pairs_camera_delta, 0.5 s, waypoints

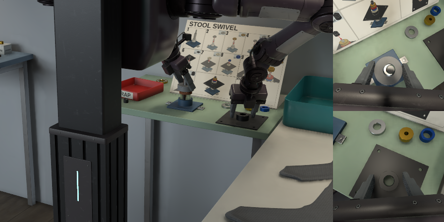R 253 8 1684, -7 65 76, 100 0 9, 60. L 71 -95 1793, 43 73 53, 50 29 -81, 58. Base. Camera 560, 3 -95 -32

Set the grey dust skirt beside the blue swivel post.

R: position x=-23 y=-35 z=-4 rotation rx=+0.0 ry=+0.3 rz=-0.1 | L: position x=+0 y=-88 z=-31 rotation rx=+0.0 ry=-0.2 rz=+0.0 grip=-9 | base forward=+0 left=+0 turn_left=+0.0
